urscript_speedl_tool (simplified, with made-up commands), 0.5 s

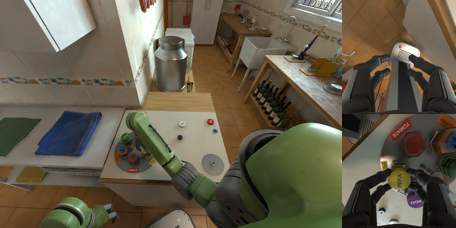R -141 670 345, 0 100 0, -80 0 60, 30, tips 19 -22 146, 18 24 146, -18 26 146, -18 -24 146. L -263 668 26, 0 100 0, 67 0 74, 40, tips 18 28 147, 18 -28 146, -18 -28 146, -18 28 147. Base. Camera 766, 0 74 68, 100 0 0

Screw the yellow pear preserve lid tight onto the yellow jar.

right: speedl(in_tool([0.001, -0.001, -0.003, 0.01, -0.01, 0.05]), a=5)
right: rq_move(189)
right: set_thumb([0.002, -0.045, 0.018])
right: set_index([-0.004, 0.064, 0.026])
right: set_middle([-0.004, 0.068, 0.028])
right: set_ring([-0.004, -0.064, 0.026])
left: speedl(in_tool([0.000, 0.000, 0.000, 0.00, 0.00, 0.00]), a=5)
left: rq_move(175)
left: set_thumb([0.000, 0.000, 0.000])
left: set_index([0.000, 0.000, 0.000])
left: set_middle([0.000, 0.000, 0.000])
left: set_ring([0.000, 0.000, 0.000])
set_base([0.000, 0.000, 0.000])
